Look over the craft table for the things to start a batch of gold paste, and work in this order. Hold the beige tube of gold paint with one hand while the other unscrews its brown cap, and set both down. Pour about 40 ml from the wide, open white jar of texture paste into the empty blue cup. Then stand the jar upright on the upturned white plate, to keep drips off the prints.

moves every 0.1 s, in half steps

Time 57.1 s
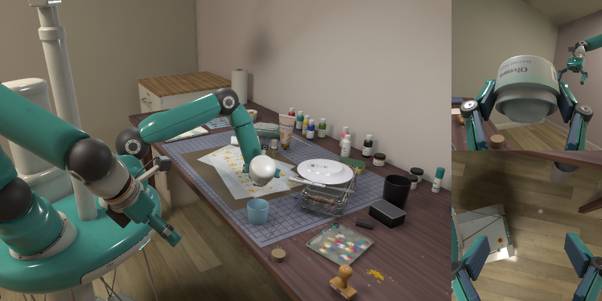C524 R465613402537586535568500427095e379536399 L526622485496450413401489511074e498586542

L488496502496500473500
L484496502495500467500
L486498502497500467500
L490498500497500479500
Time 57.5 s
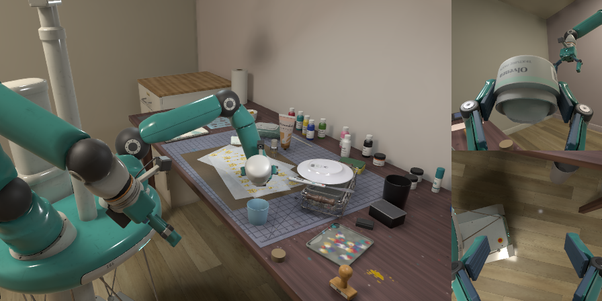C524 R465613402537586535568500427095e379536399 L523622486484450415401512511074e499587541

L496498499499500496500
L504496501502500512500
L510496500504500527500
L514496500503500533500
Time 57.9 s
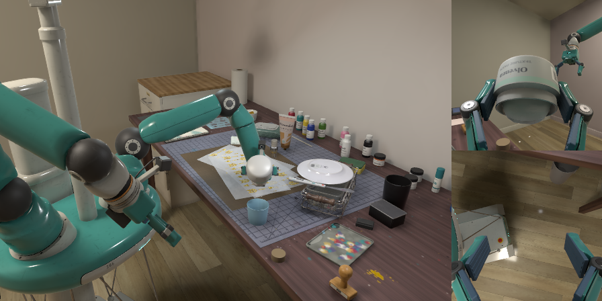C524 R465613402537586535568500427095e379536399 L524622485490450414401500511074e499586542

L514498500503500533500
L508498499503500521500
L500498500501500506500
L494496501498500488500
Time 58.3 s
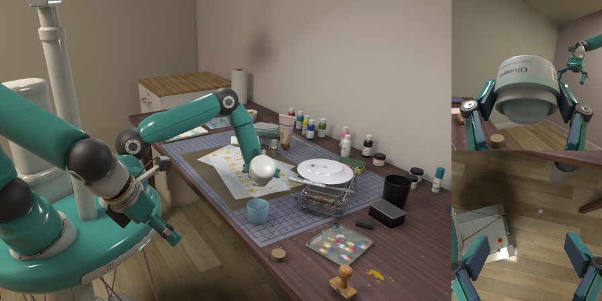C524 R465613402537586535568500427095e379536399 L525622485496450413401489511074e498585542

L488496502496500473500
L484496502495500465500
L486498502495500467500
L490498500497500479500
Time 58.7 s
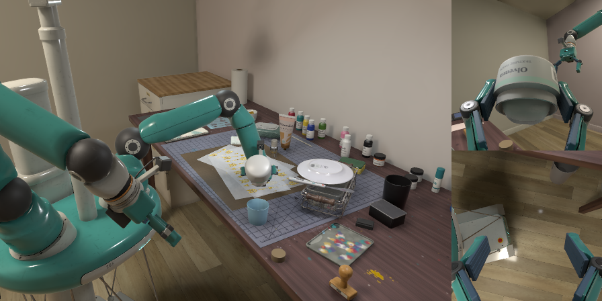C524 R465613402537586535568500427095e379536399 L523622486484450415401511511074e499587542

L496498499499500494500
L504496499502500512500
L512496500504500527500
L514496500505500535500
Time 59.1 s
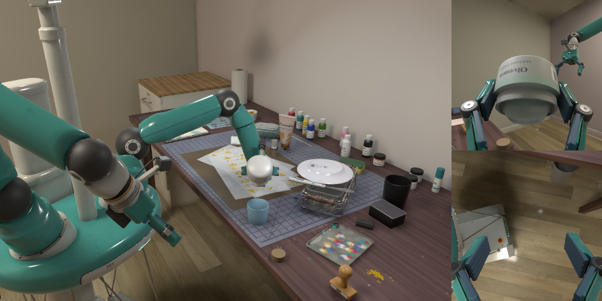C524 R465613402537586535568500427095e379536399 L524622485490450414401500511074e499587542

L512496500503500533500
L508496499501500520500
L502498500499500504500
L494498501498500488500
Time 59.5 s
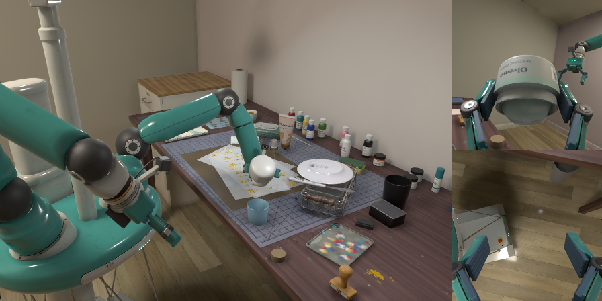C524 R465613402537586535568500427095e379536399 L526622485496450414401489511074e498586542

L486496502498500473500
L484496502497500465500
L486498502495500467500
L490498500497500479500
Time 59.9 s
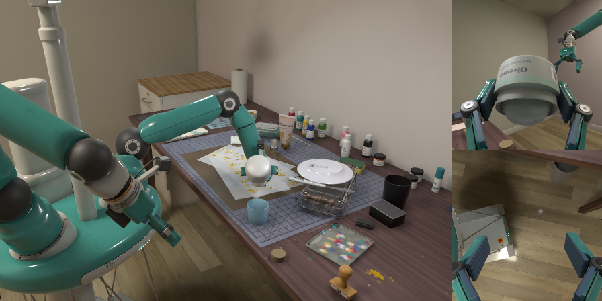C524 R465613402537586535568500427095e379536399 L523622486484450415401512511074e499587541

L496496499499500496500
L504496501502500512500
L512496500502500527500
L514496500503500533500
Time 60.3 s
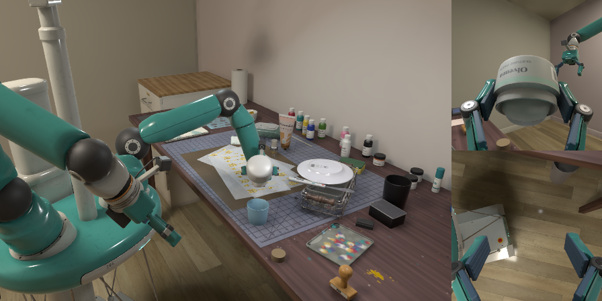C524 R465613402537586535568500427095e379536399 L524622485490450414401500511074e499587542

L512498498503500533500
L508498499503500521500
L502498500501500506500
L494496501498500488500
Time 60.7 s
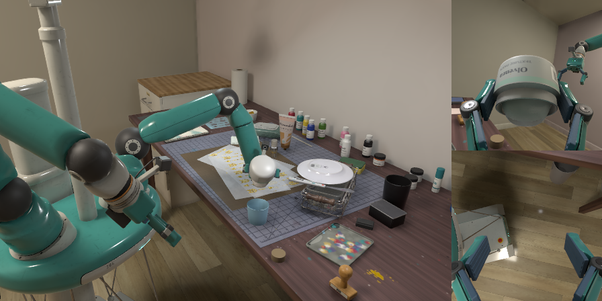C524 R465613402537586535568500427095e379536399 L526622485496450413401489511074e498585542

L488496502496500473500
L484496502495500465500
L484498502497500467500
L490498502497500479500
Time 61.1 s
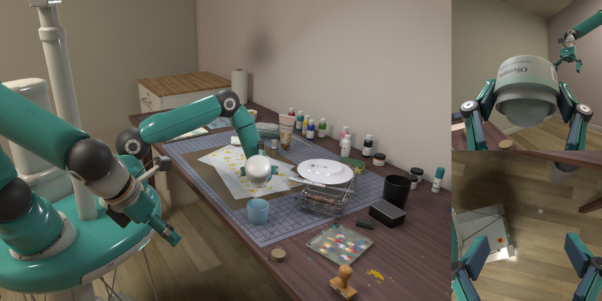C524 R465613402537586535568500427095e379536399 L523622486484450415401511511074e499587541

L498496502499500494500
L506496499502500512500
L510496498504500527500
L512498500503500535500
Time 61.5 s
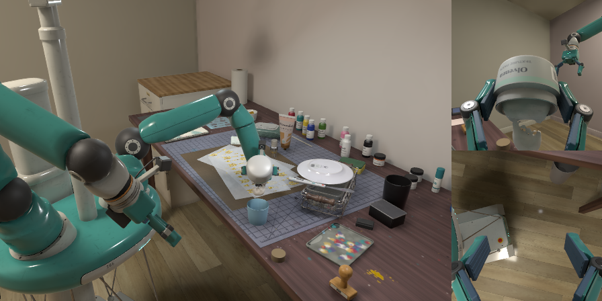C524 R465613402537586535568500427095e379536399 L524622485490450414401500512074e499586542

L512498500503500533500
L508498499503500521500
L502496500501500504500
L494496501498500488500
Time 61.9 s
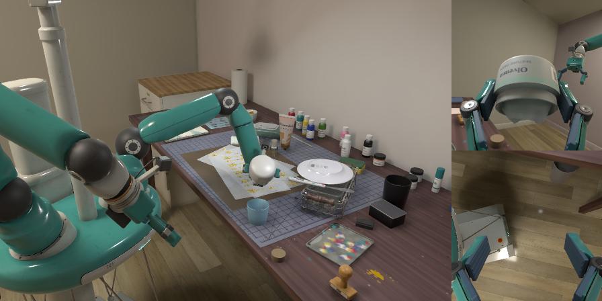C524 R465613402537586535568500427095e379536399 L526622485496450413401489511074e498585542

L488496502496500473500
L484498502495500467500
L486498502495500467500
L490496500497500479500
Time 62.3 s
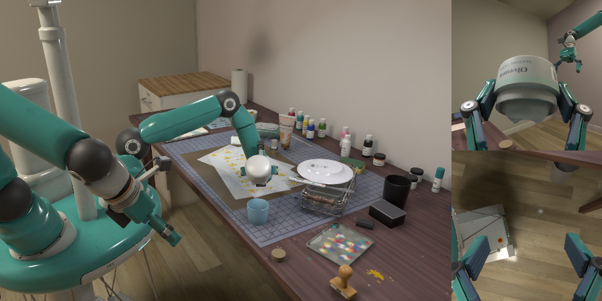C524 R465613402537586535568500427095e379536399 L523622486484450415401511511074e499587541

hold
L504496501502500512500
L510496500502500525500
L508498499503500521500
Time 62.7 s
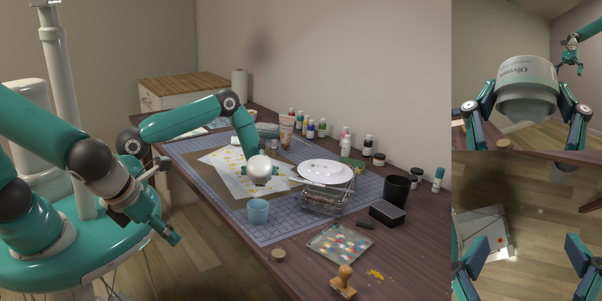C524 R465613402537586535568500427095e379536399 L524622485489450414401502512074e499587542

hold
L500496502
hold
hold
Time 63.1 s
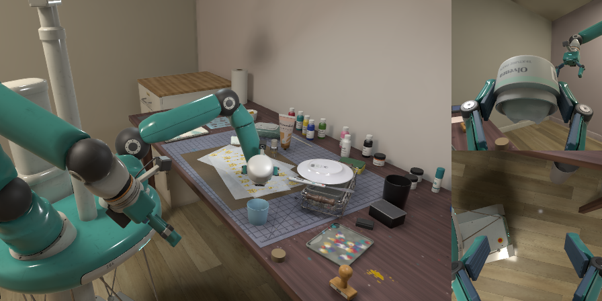C524 R465613402537586535568500427095e379536399 L524622486490450414401500512074e499586542

hold
hold
hold
hold
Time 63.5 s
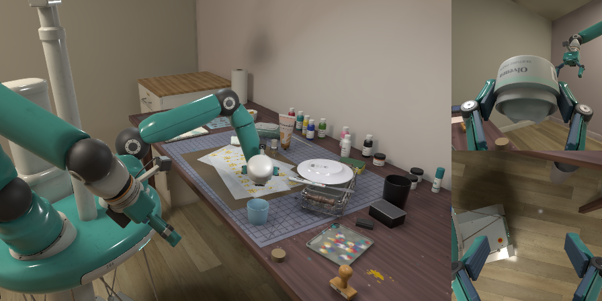C524 R465613402537586535568500427095e379536399 L524622486490450414401500512074e499586542

hold
hold
hold
hold
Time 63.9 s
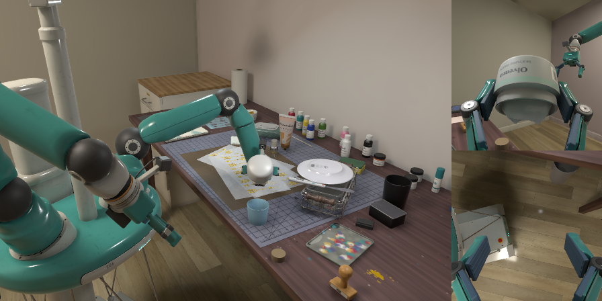C524 R465613402537586535568500427095e379536399 L524622486490450414401500512074e499586542

R505492509500498500500
R513484520498496502500
R527470536493494505500
R537458552491492507500
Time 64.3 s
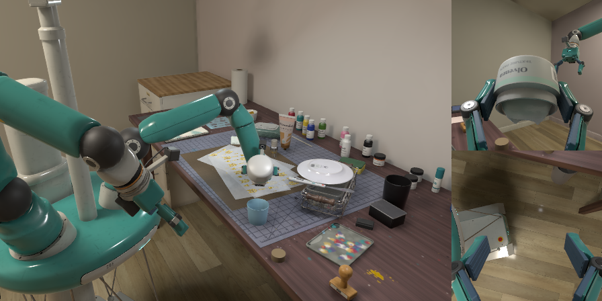C524 R470609408534588533571499429095e381536400 L524622486490450414401500512074e499586542

R545450565491490509500
R550446570490490511500
R552444573488490510500
R552444573489490508500
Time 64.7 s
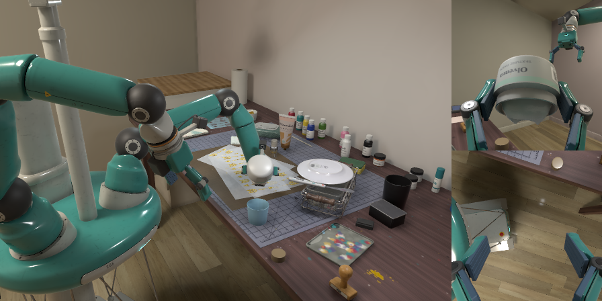C524 R480598422525593528576499435095e392536407 L524622486490450414401500511074e499586542

R552444573489488508500
R552446573488488510500
R548450568491490509500
R544454559491492507500
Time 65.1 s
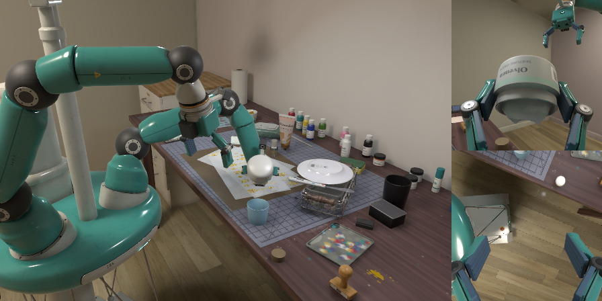C524 R491587437516596522581500441095e408540417 L524622486490450414401500511074e499586542

R530466543493494505500
R518478527497496504500
R508490511
hold
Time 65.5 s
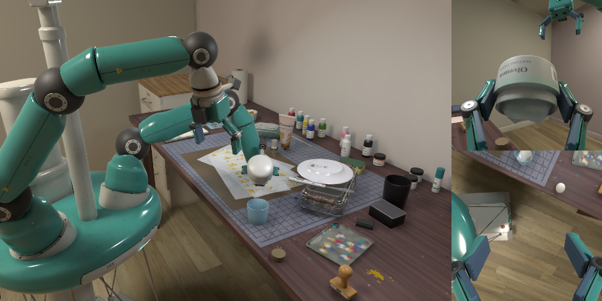C524 R495584442514597520582500443095e417545423 L524622486490450414401500512074e499586542

R498498500
hold
hold
hold
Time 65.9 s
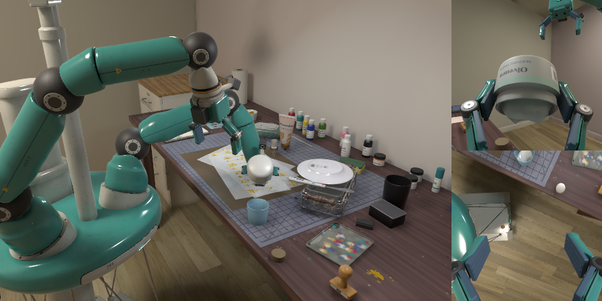C524 R495584442514597520582500443095e417544423 L524622486490450414401500512074e499586542

L504498499500500514500
L510498500502500527500
L508498499503500521500
L500496500501500504500
